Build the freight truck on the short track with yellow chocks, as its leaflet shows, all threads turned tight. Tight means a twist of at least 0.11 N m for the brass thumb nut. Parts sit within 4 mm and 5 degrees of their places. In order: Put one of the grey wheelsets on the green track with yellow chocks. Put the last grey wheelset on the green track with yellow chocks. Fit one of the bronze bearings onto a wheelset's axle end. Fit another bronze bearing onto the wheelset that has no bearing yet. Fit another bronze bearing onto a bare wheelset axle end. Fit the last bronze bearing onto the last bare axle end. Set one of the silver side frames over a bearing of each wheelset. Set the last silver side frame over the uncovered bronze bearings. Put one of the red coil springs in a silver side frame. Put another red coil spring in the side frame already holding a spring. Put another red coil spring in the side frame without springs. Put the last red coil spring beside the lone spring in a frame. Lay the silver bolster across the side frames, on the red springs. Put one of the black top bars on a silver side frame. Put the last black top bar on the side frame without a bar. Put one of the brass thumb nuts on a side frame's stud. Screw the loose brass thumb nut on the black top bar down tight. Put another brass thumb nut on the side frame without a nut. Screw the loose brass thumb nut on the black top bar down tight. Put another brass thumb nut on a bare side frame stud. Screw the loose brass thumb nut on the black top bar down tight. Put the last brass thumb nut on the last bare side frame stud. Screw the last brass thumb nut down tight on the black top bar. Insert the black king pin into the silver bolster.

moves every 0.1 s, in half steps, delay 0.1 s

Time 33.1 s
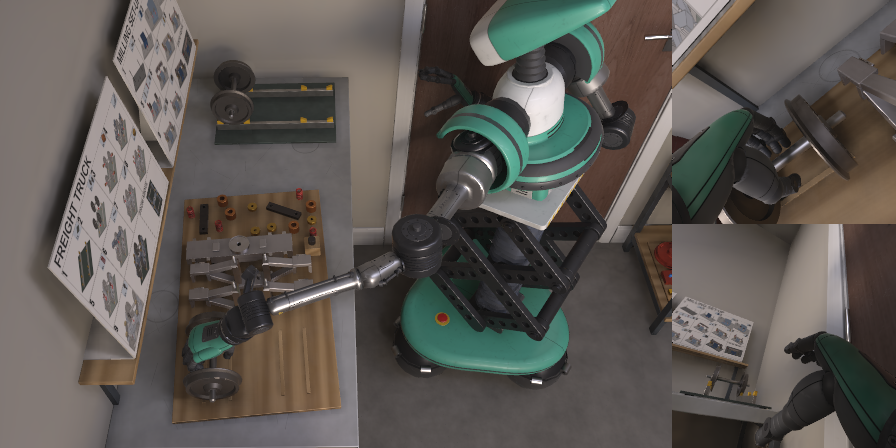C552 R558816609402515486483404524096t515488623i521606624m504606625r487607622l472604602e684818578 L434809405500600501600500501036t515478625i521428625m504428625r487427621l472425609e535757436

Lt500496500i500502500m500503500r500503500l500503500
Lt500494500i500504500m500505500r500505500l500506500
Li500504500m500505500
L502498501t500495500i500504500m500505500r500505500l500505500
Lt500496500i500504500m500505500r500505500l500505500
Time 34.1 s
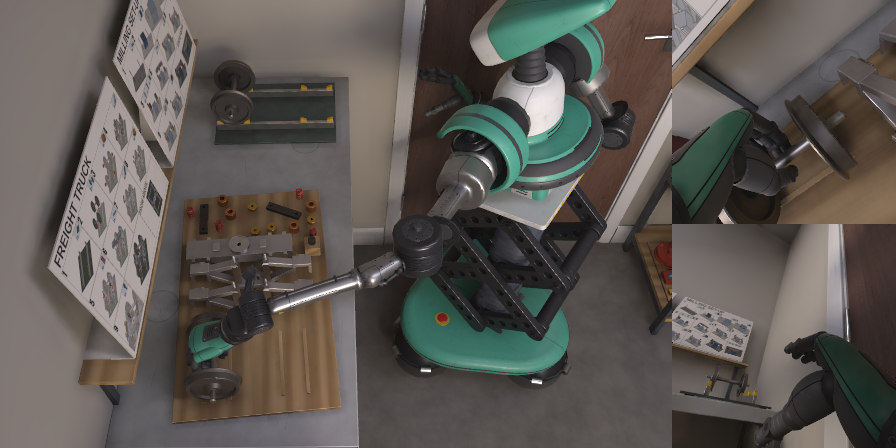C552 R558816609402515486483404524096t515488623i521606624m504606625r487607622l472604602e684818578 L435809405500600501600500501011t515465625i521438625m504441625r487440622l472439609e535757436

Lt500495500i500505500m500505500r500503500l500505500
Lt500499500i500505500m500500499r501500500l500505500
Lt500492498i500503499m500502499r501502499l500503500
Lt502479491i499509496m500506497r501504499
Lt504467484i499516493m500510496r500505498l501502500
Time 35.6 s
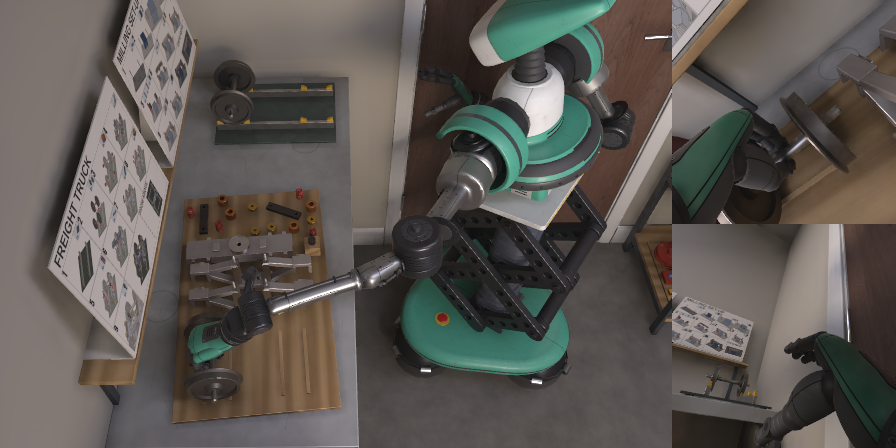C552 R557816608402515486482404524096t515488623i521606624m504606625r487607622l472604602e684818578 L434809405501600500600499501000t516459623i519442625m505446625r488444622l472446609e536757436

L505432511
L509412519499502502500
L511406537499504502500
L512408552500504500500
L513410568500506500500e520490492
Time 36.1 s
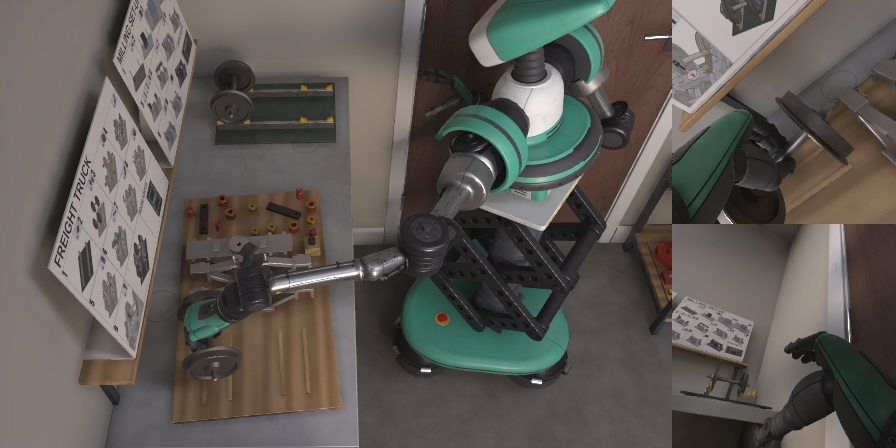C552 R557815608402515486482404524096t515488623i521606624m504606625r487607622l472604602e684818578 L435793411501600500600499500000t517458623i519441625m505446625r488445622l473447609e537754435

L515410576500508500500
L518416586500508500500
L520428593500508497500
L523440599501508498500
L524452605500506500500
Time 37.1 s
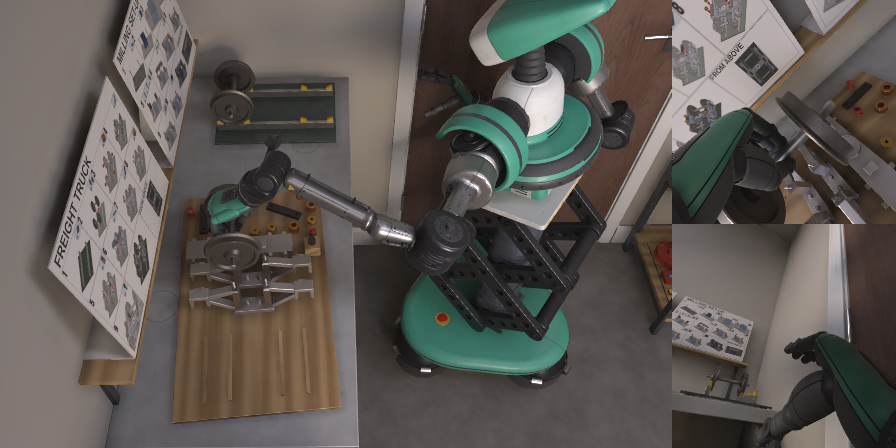C552 R557816608402515486482404524096t515488623i521606624m504606625r487607622l472604602e683818578 L446772464504600499599496488000t517458623i519441625m505446625r488445622l473447609e544749433

L526488609500506500500
L526486609500504500500
L525486606499504502500
L525488606499504502500
L527490607500504500500
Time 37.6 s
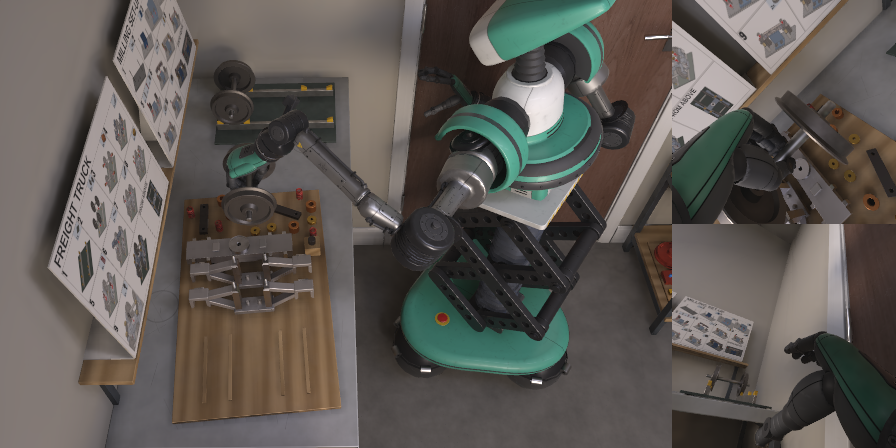C552 R557816609402515486482404524096t515488623i521606624m504606625r487607622l472604602e683818578 L452773493504600498599496484000t517458623i519441625m505445625r488445622l473447609e535752437

L527490607502504501500
L528492606502504501500
L528492606500504500500
L530492607500504500500
L531494605503504500500e440536568
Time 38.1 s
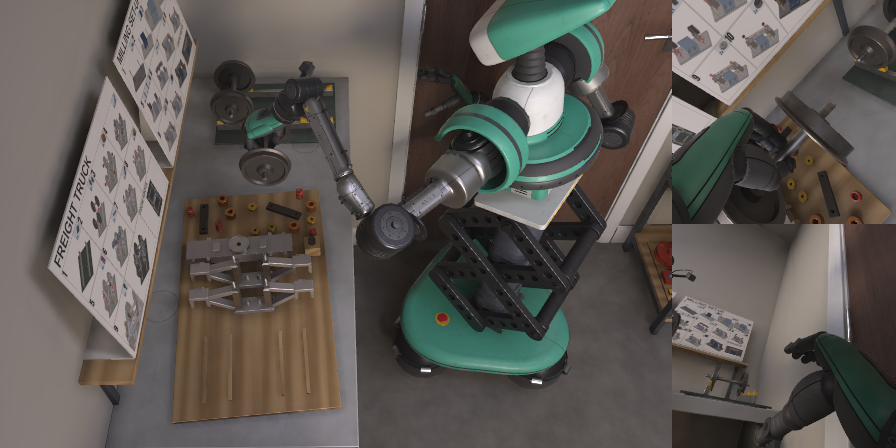C552 R557816609402515487482405524096t515488623i521606624m504606625r487607622l472604602e683818578 L459774522505600499598495480000t517458623i519441625m505445625r488445622l473447609e517763451

L532496604e447528568
L532496604502502501500
L531498605502502501500
L531496605502502501500
L532496604503504500500
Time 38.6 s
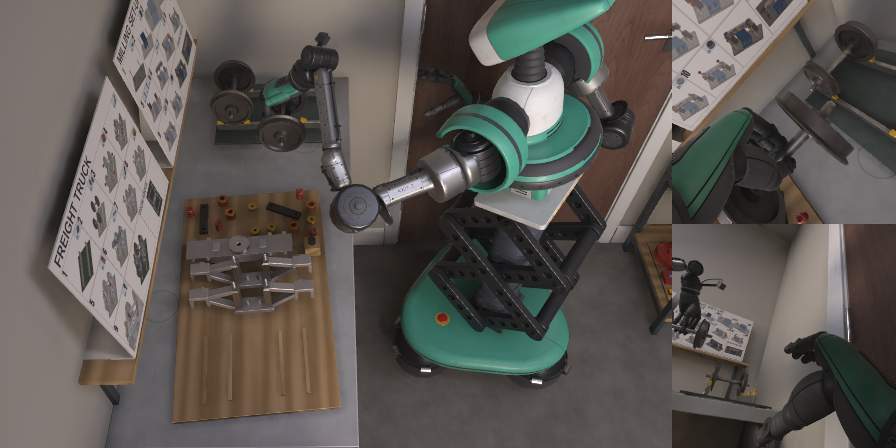C552 R557816609402515487482405524096t515488623i521606624m504606625r487607622l472604602e683818578 L467777551505600500597495478000t517458623i519441625m505445625r488445622l473447609e504769473

L532496604
L530498602502502501500
L532498604502502501500e486498586
L532500604e491482579
L534506600500498503500e496480578
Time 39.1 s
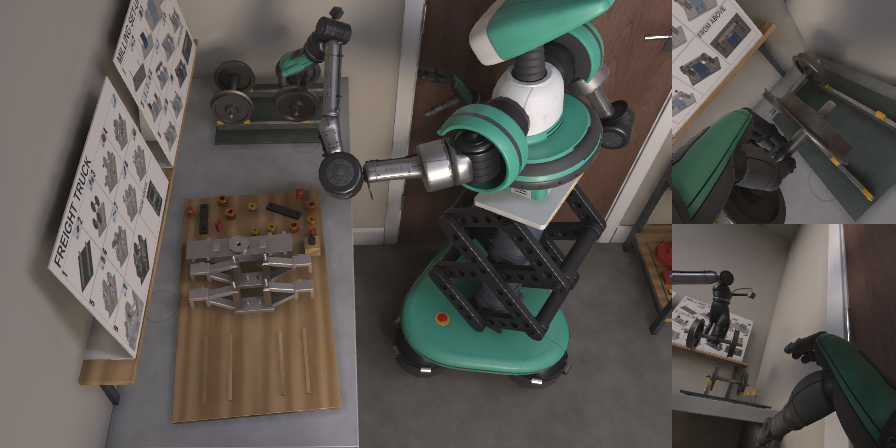C552 R557816609402515487482405524096t515488623i521606624m504606625r487607622l472604602e683818578 L475780580506600501597495476000t517458623i519441625m505445625r488444622l473447609e499770497

L536512594500496507500e502492580
L535522579500494507500e506504568
L529530560498494506500e508508555
L518536537499494504500e507514532
L511536520500496503500e505516513
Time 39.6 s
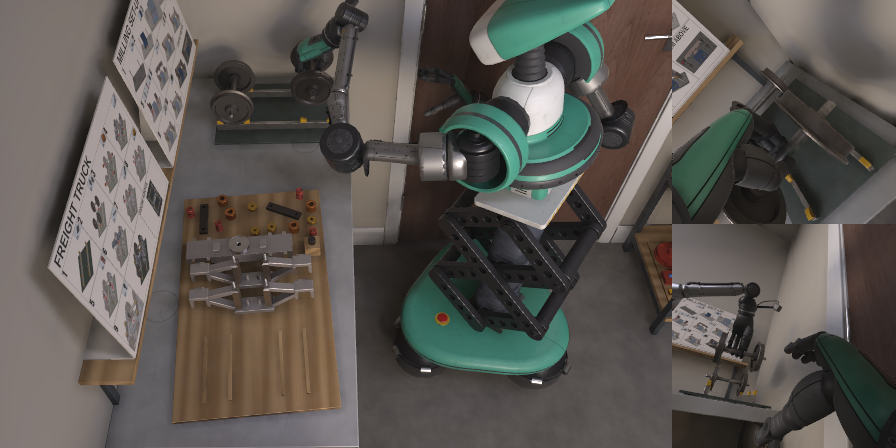C552 R557816609402515486482405524096t515488623i521606624m504606625r487607622l472604602e683818578 L482790600501600500598499481000t517458623i519441625m505446625r488445622l473447608e501771514

L507532505e503516500
L504520501e501512496
L504504498e500504497
Le500498497
hold
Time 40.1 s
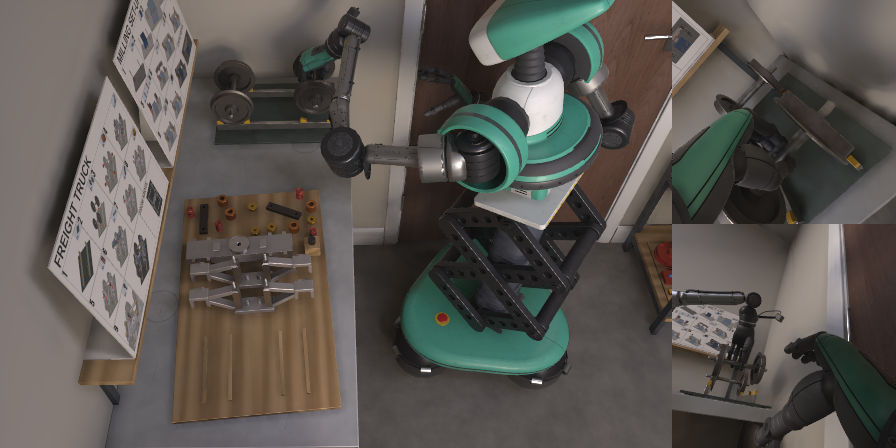C552 R557816609402515486482405524096t515488623i521606624m504606625r487607622l472604602e683818578 L482798601501600500598499481000t517458623i519441625m505446625r488445622l473447608e501775514

L504484498499500502500
L501486498
hold
L504488498
L506498499497504500500
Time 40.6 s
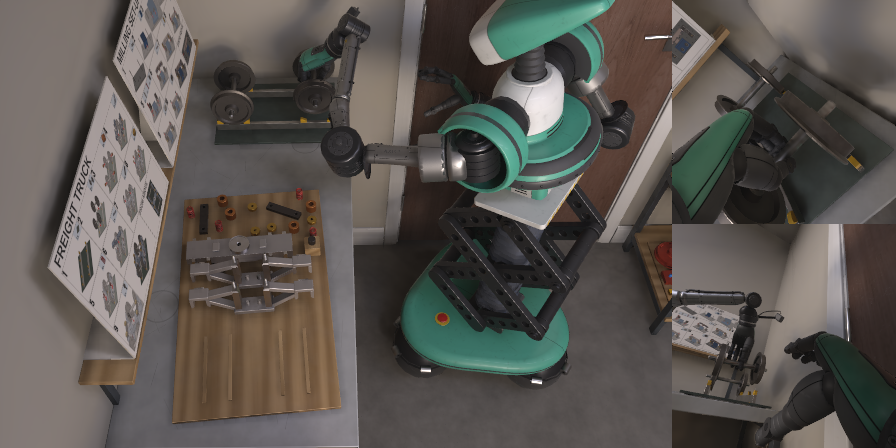C552 R557816609402515486482405524096t515488623i521606624m504606625r487607622l472604602e683818578 L482797601501600500598499481000t517458623i519441625m505446625r488445622l473447608e501774514

L507508497494506501500
L506512499494506501500
L504510498
L504506498
L504504498
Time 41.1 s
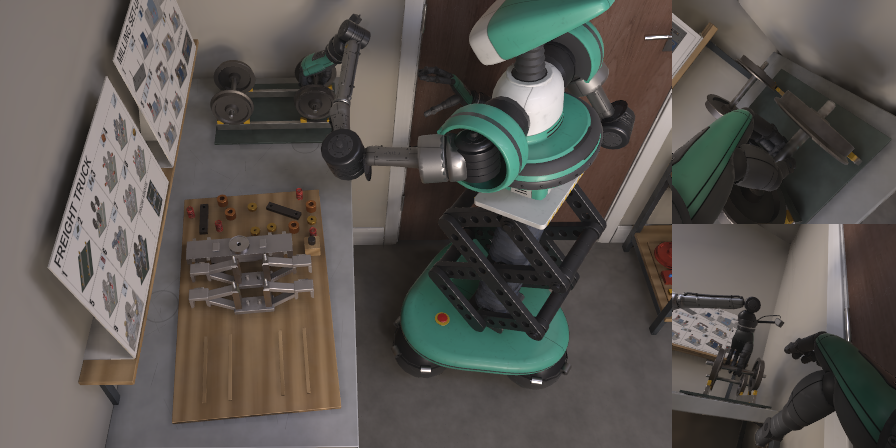C552 R557816609402515486482405524096t515488623i521606624m504606625r487607622l472604602e683818578 L483804600501600497597498478000t517458623i519441625m505446625r488445622l473447608e502777513

L503502500
L503500500
L503498500
L504498498
L504498498
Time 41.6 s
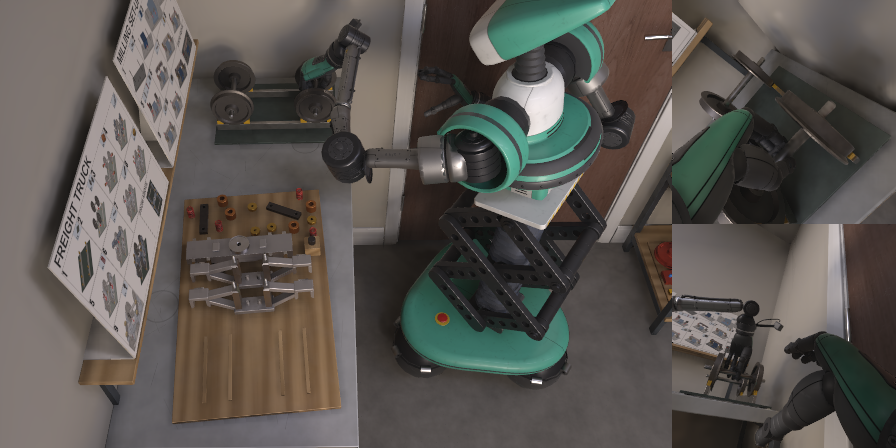C552 R557816609402515486482405524096t515488623i521606624m504606625r487607622l472604602e683818578 L483806600500600497598499478000t517457623i519441625m505446625r488445621l473447608e502778513

hold
L501498498
hold
L501488498
hold
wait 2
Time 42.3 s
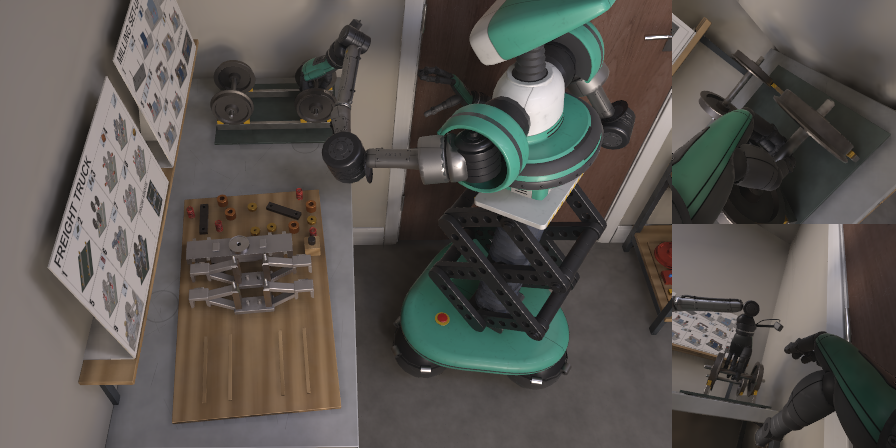C552 R557816609402515486482405524096t515488623i521606624m504606625r487607622l472604602e683818578 L483806600501600496597498478000t518456622i519442625m505447624r488445621l473447609e502778513

L503488500
hold
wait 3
L503498500500500500500t501479490i501514495m500505498r500503499
Lt500493497i500505498m500502499r500501500
Lt500501500i500499500m500499500r500499500l500499500
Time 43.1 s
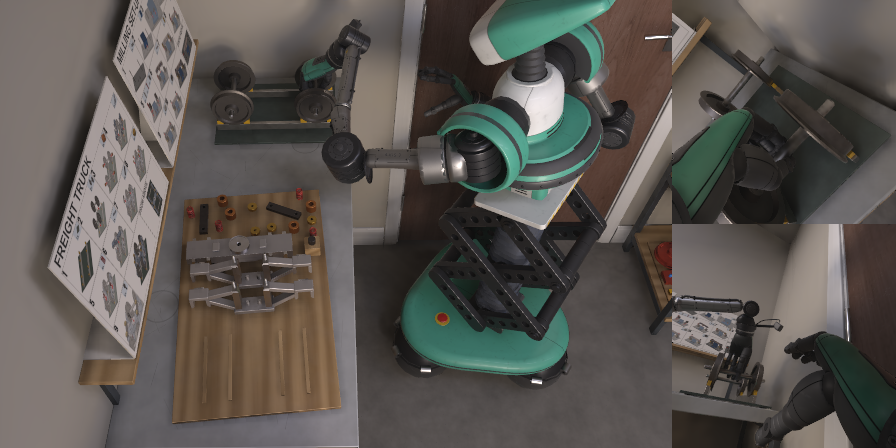C552 R558816609402515486482404524096t515488623i521606624m504606625r487607622l472604602e683818578 L483806600501600497597499478000t518456622i520442625m505447625r488445621l473447609e502778513

L501496498t500501500i499499500m500498500r500498500l500498500
Lt500501500i500498500m500498500r500497500l500497500
Lt500501500i500498500m500498500r500497500l500497500
Lt499506500i500494500m500493500r500493500l500493500
Lt498515500i501489500m500486500r500491500l499489501
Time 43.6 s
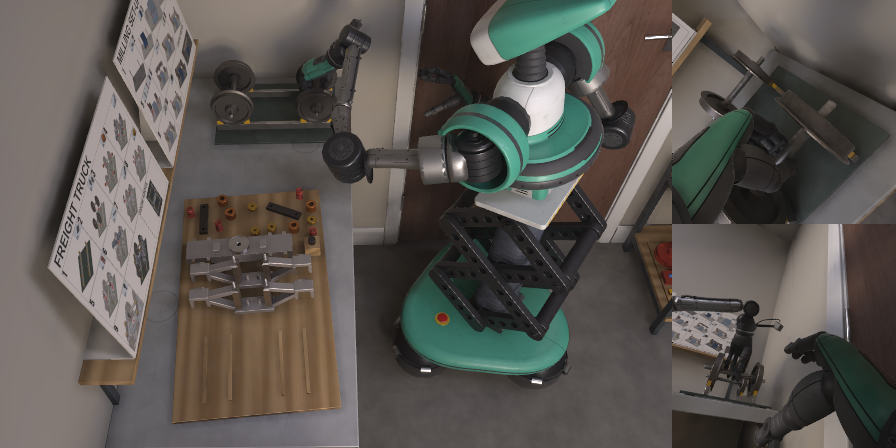C552 R558816609402515486483404524096t515488623i521606624m504606625r487607622l472604602e683818578 L483806600501600497597499478005t518461623i519438625m505443625r488442621l473444609e502778513

Lt497519501i501488501m500485500r500491500l499485501
Lt498513501i501493500m499490500r500490500l499487500
Li501499500l500492500
Li501501500
L500498500
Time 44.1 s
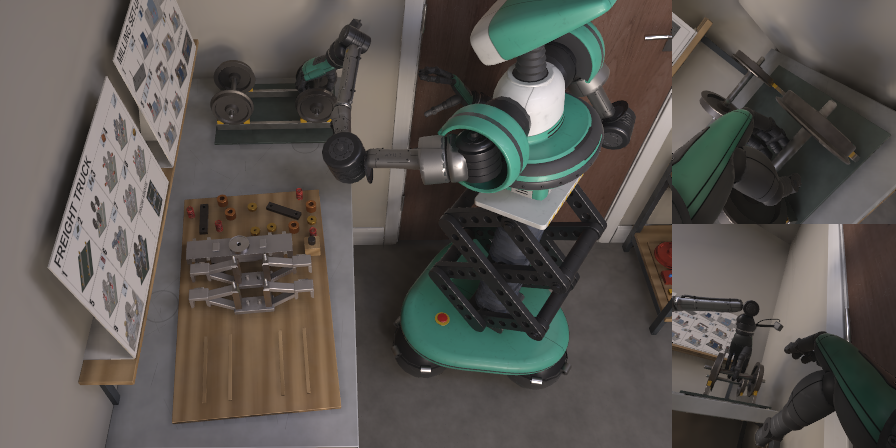C552 R558816609402515486483404524096t515488623i521606624m504606625r487607622l472604602e683818578 L483806600501600496597499478036t515479624i521427625m504428625r488428621l472426609e502778513

L500484500
L500468503
L500446503
L502432501
L502434501
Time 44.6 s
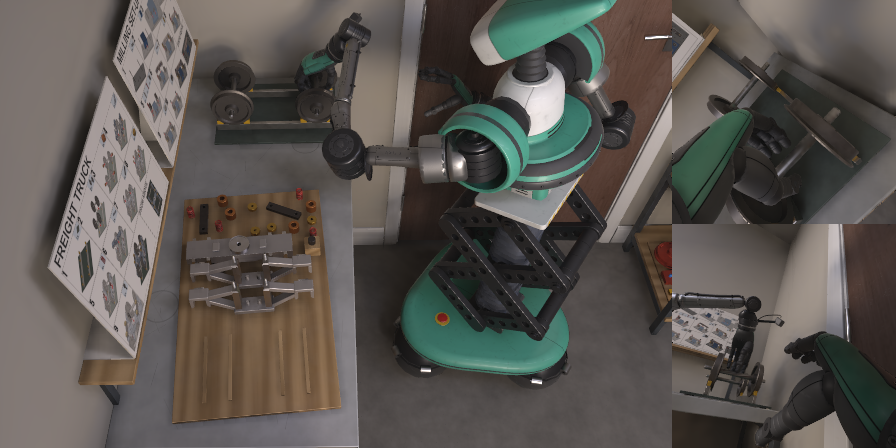C552 R558816609402515486483404524096t515488623i521606624m504606625r487607622l472604602e683818578 L483797600501600497597499478036t515479624i521428626m504428625r488427621l472425609e502774515

L500444500
L499458502
L499472502
L500486500
hold
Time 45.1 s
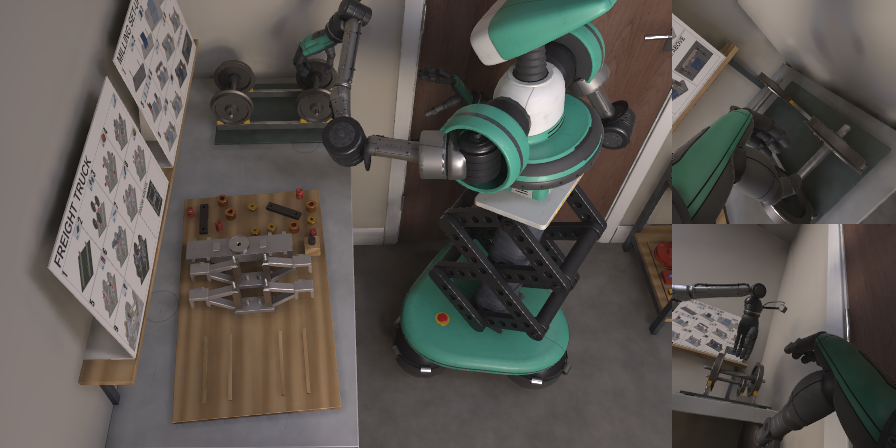C552 R558816609402515486483404524096t515488623i521606624m504606625r487607622l472604602e683818578 L483786601501600496597499478036t515479624i521428626m504428625r488427621l472425609e502770518

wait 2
Lt499503501i499495501m500504498r500501500
Lt500513502i498484502m501517487r500512495l501506499
Lt500525501i496477501m502528468r501529476l504522490
Lt500527498i495474497m502522459r502531455l507536469
Lt500520497i496482496m502510465r502517457l505526458
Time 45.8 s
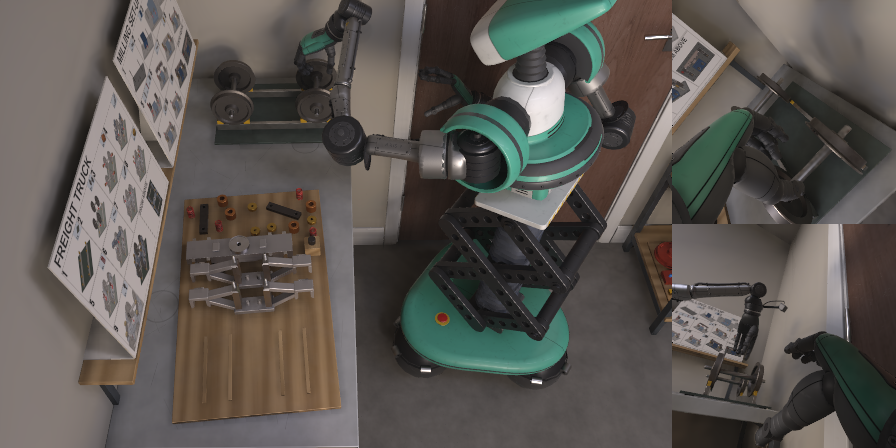C552 R558816609402515486483404524096t515488623i521606624m504606625r487607622l472604602e683818578 L483786601501600496597499478053t515497626i518407627m505452602r489450606l475442604e502770518

Li498491497m501502484r500503472l501511464
Lm500501494r500500488l500501481
Lm500500497r500500495
L500498497t500498501i500502501l501500497
L489494477499504502500t500493501i500508502r500500499e494494474
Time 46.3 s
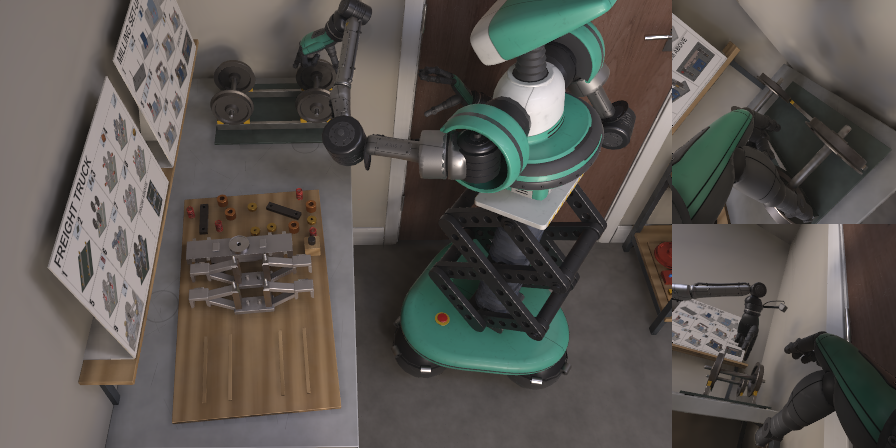C552 R558816609402515486483404524096t515488623i521606624m504606625r487607622l472604602e683818578 L483786601501600496597499478071t515512623i515394624m506457576r490460567l478462561e502770518

L479492453499508502500t500489501i500511501e489496450
L466490430497508500500t500487501i500512501e488500430
L455490414494508501500i500507499e492502418
L450490408493508503500i500509499e497498414
L450498408492506501500t500497498i500510499e502498418
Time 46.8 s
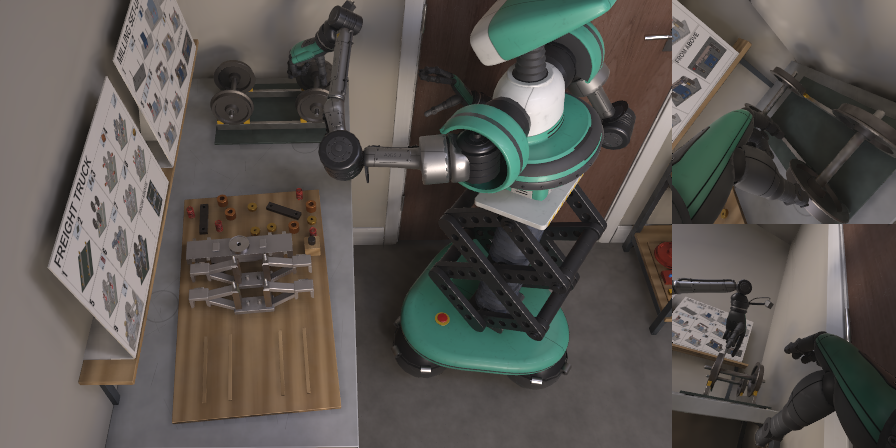C552 R558816609402515486483404524096t515488623i521606624m504606625r487607622l472604602e683818578 L474783584499600494596499471048t515496626i515410626m506456574r490460566l479461560e499769499

L446502410489504502500t500493499i500512500
L442504412486502502500t500490499i500512500
L441506414485502504500t500489500i500505500
L441504414487504505500t500489500i500505500
L440502416485506507500t500493500i500508499m500500499r500500499l500500499
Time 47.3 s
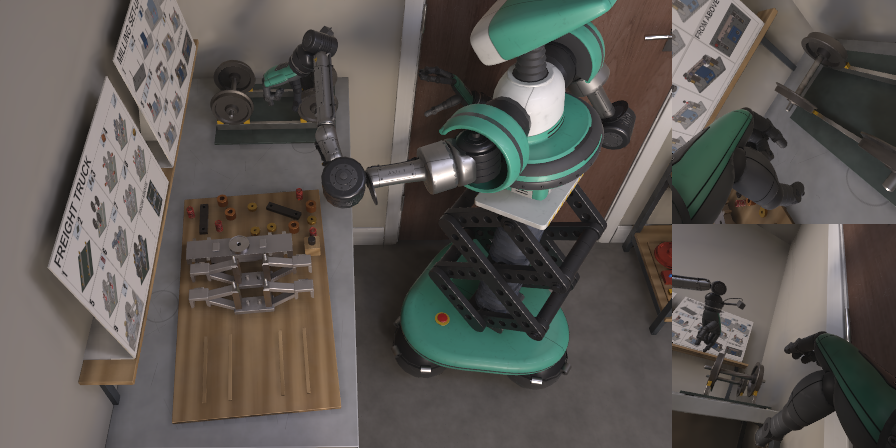C552 R558816609402515486483404524096t515488623i521606624m504606625r487607622l472604602e683818578 L459785559496598482595498468029t515485624i515425625m506456574r490460566l479461560e501768481

L438502417483510510500t500501500i500501500m499500500r501500500l501500500
L437506419482512512500t500498500i500499500l501500500e518488447
L437514419481514509500t501491499i501508499m500500499r500500499l500500499
L441530421481514509500t501478495i502521494m501500497r499500497l500500498
L446546425480512511500t500499500i500501500m500500501r499500500l499500500
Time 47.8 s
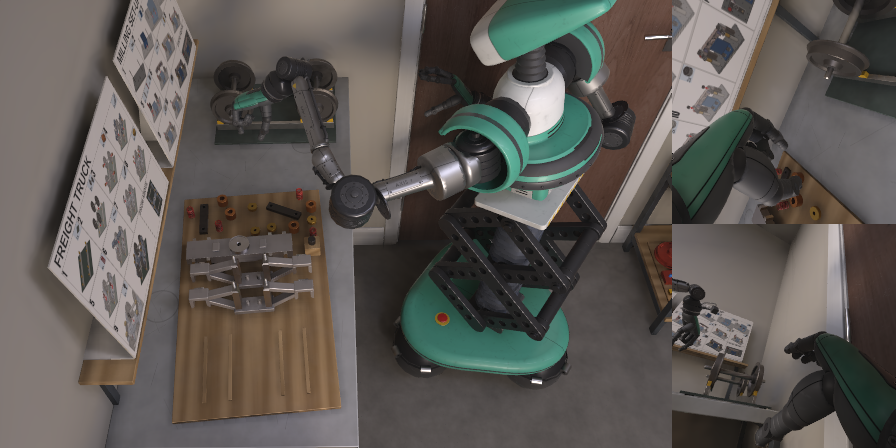C552 R558816609402515486483404524096t515488623i521606624m504606625r487607622l472604602e684818578 L441787536485594468591500458016t516476624i516433625m506456573r490460565l479461559e506767467

L448554429481510509500t499507501i498490502m500500502l500500501
L451556434483510510500i498486503
L460558445487508508500t500505501
L472556460489506505500
L486544478
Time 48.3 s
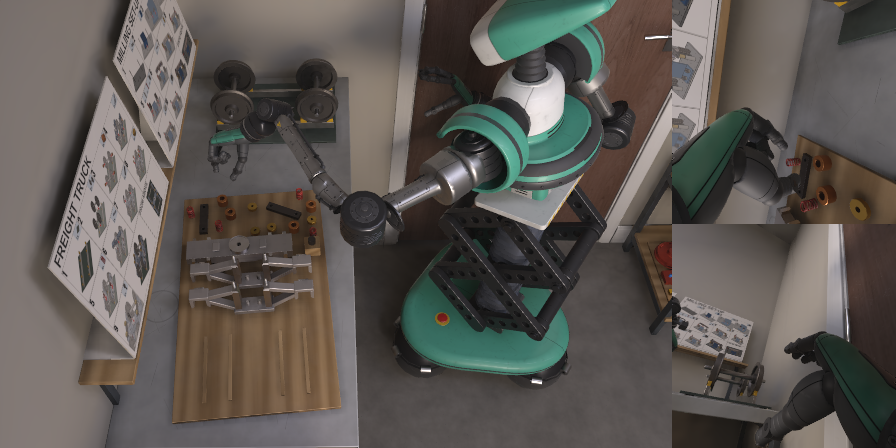C552 R558816609402515486483404524096t515488623i521606624m504606625r487607622l472604602e684818578 L427802518475586456586499450021t515479624i515428625m506456574r490460566l478461559e511769459

L496532492
L498516499499500502500
L500506500
hold
hold
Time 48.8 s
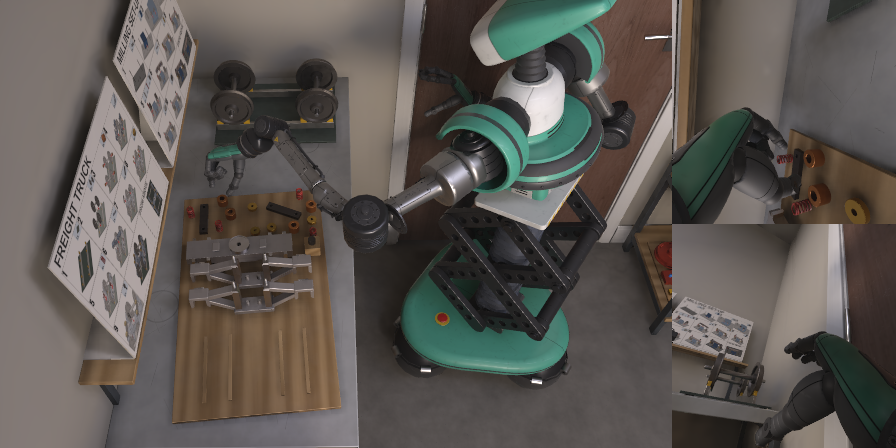C552 R558816609402515486483404524096t515488623i521606624m504606625r487607622l472604602e684818578 L426808516474585454586499449022t515479624i515428625m506456574r490460566l478461559e511769459

L501516498
L501532498502500501500
L501536498
L500532500
L500524500
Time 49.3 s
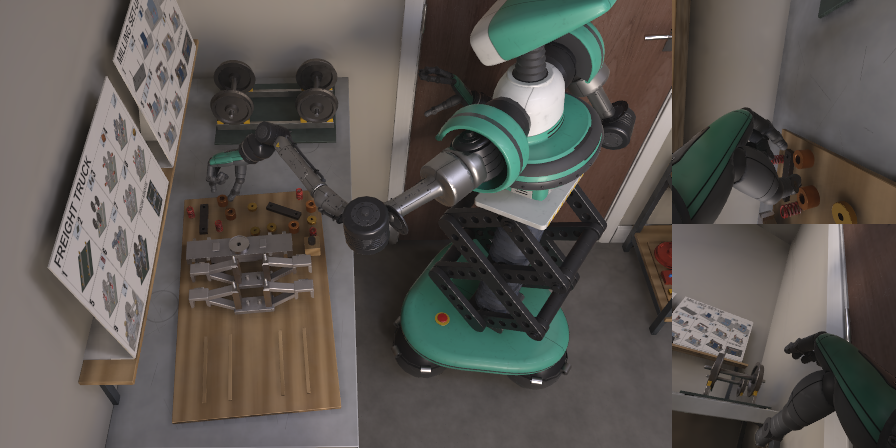C552 R558816609402515486483404524096t515488623i521606624m504606625r487607622l472604602e684818578 L426814516473585455586500449022t515479624i515428625m506456574r490460566l478461559e512771458

L500518500
hold
L501502498
hold
hold
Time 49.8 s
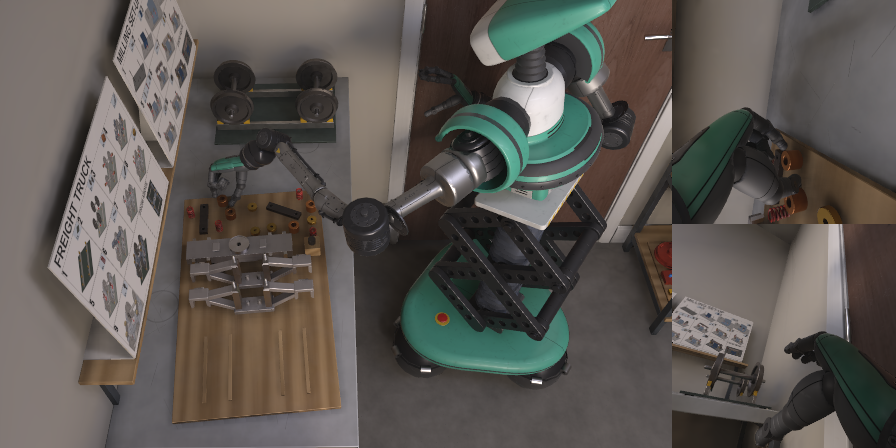C552 R558816609402515486483404524096t515488623i521606624m504606625r487607622l472604602e684818578 L426818516473585455586500449022t515479624i515428625m506456574r490460566l478461559e512771458

Lt500497500i500502500
Lt500494500i500504500
hold
Lt500495500i500504500
Lt500496500i500504500
Lt500496500i500504500
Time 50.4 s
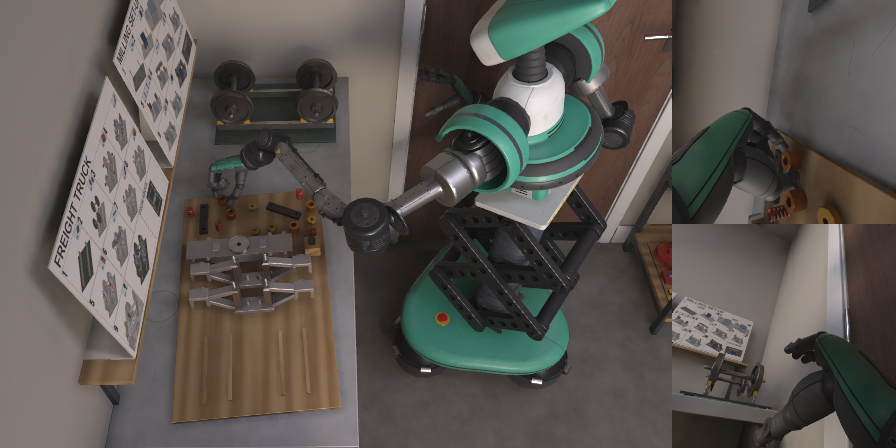C552 R558816609402515486483404524096t515488623i521606624m504606625r487607622l472604602e684818578 L426818516473585455586500449013t515472624i515432625m506456574r490460566l478461559e512771458

Lt500496500i500499500
Lt500497499i500503499
Lt500494498i501508498m500500497r500499498l501499498
Lt500493498i501510498r500500497
L500496500m500500497l501500497
L502480501501502498500t501492498m500500497r500500497l501500498
L502460501502506497500m500500497r500500497l500500498
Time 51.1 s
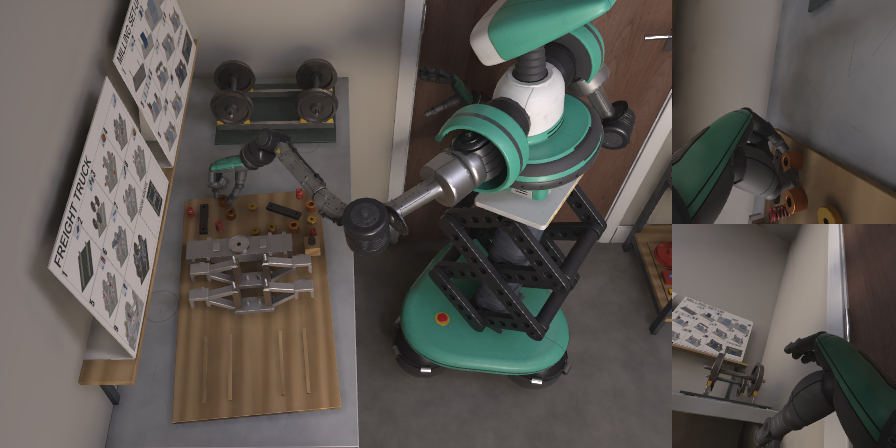C552 R558816609402515486483404524096t515488623i521606624m504606625r487607622l472604602e684818578 L426817516473585455586500449010t515471624i515434625m506456571r490460563l479460557e512771458

L504452501503514495500m500500497l500500498
L509452501506522492500m500500497r500500497l500500498
L510458500506526487500
L508462499508528486500t500492498m500500497r500499497l500499498
L510472500508530486500
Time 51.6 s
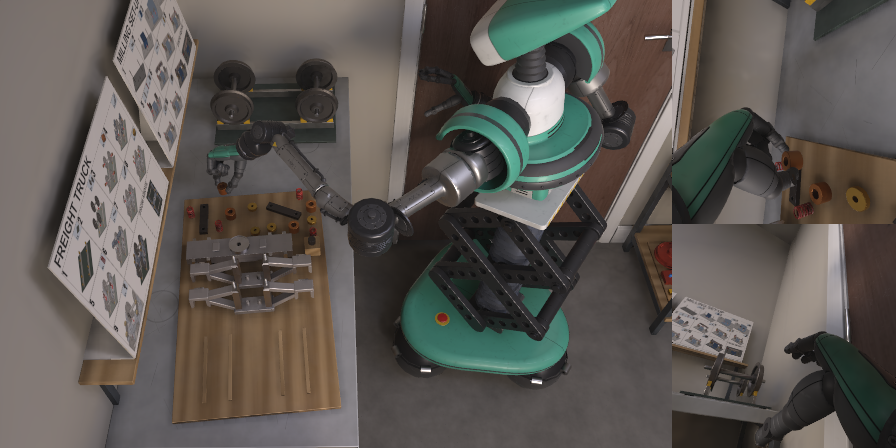C552 R558816609402514486483404524096t515488623i521606624m504606625r487607622l472604602e684818578 L428805517473590465573496432010t516470624i515434625m507456566r490460559l478460554e515767454

L510480500508530486500m500500497r500499498l500499498
L510488500508530486500
L510494500509530487500
L510498500509530487500m500499499r500499499l500499499
L510500500508530486500
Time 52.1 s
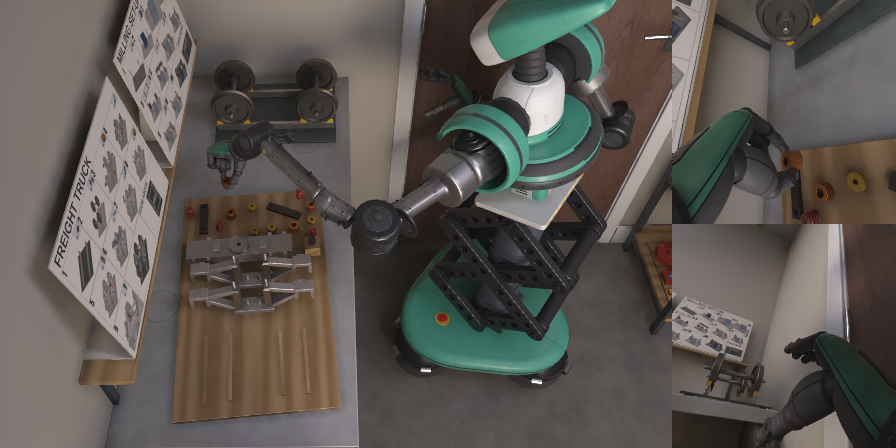C552 R558816609402515486483404524096t515488623i521606624m504606625r487607622l472604602e683818578 L431802517477595480550494414010t515470624i515434625m507456563r490459557l478459552e516765452

L507502500508530486500
L509504501508530486500r500498499e494500508
L509508501508530486500e492502511
L507510500509530487500e486504517
L509518501508530486500
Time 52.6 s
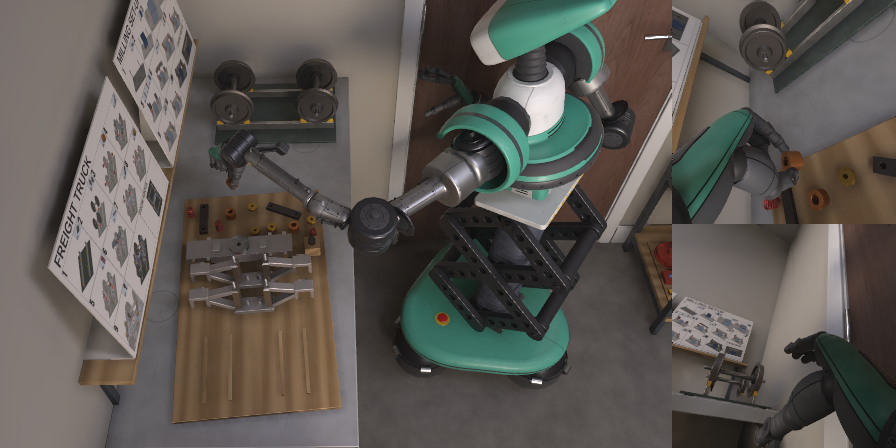C552 R558816609402515486483404524096t515488623i521606624m504606625r487607622l472604602e683818578 L434804518486599493523496403011t515470624i515434625m507455563r490457556l478458551e514766455

L509522501508530486500
L507532500506524487500
L506538499506518492500
L503536500
L500528500
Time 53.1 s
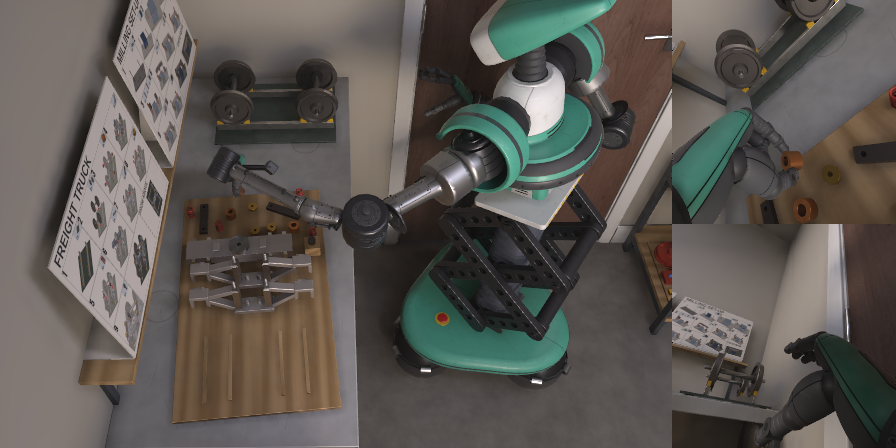C552 R558816609402515486482404524096t515488623i521606624m504606625r487607622l472604602e683818578 L436812518494600500503500400011t515470624i515434625m507455563r490457555l478458551e511769459

L500516500498500499500
hold
hold
hold
L502504501
L500510500
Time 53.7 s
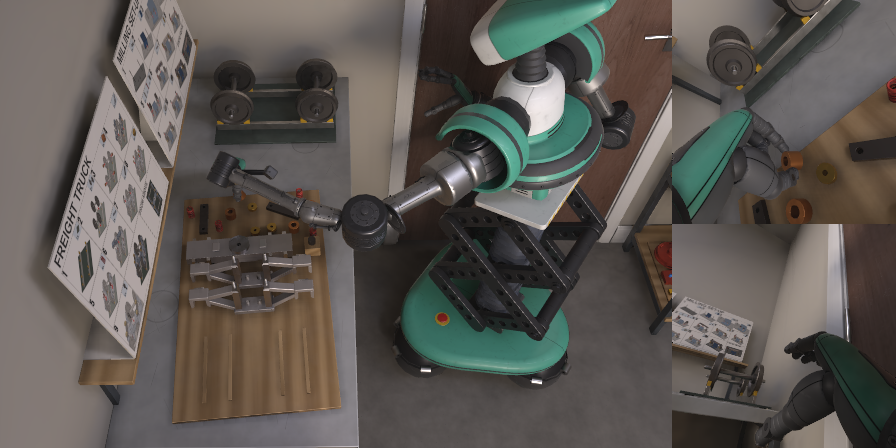C552 R558816609402515486483404524096t515488623i521606624m504606625r487607622l472604602e683818578 L436815518494600500503500400011t515470624i515434625m507455563r490457555l478458551e511770460

L496508499501500488500
L490504500502500477500
L489502502501502481500
L487504501
L487504501
